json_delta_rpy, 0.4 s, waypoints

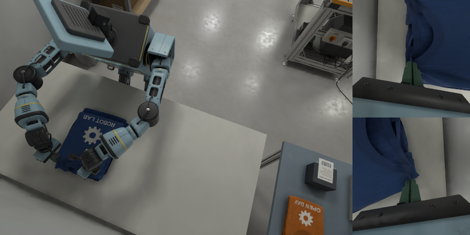R 695 -124 89, 24 2 -97, 97 -11 24, 2. L 704 65 89, 18 -32 -93, -94 22 -26, 2. Base. Camera 779 500 1159, -42 -8 -91, -28 96 4

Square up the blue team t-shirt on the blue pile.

{"right": {"position": {"x": 5.4, "y": -1.4, "z": -17.1}, "rotation": {"roll": -0.3, "pitch": -0.7, "yaw": 0.0}, "grip": 0.00}, "left": {"position": {"x": 7.3, "y": -0.4, "z": -17.8}, "rotation": {"roll": -0.3, "pitch": -0.7, "yaw": 0.0}, "grip": 0.00}, "base": {"forward": 0.1, "left": 0.0, "turn_left": 0.0}}
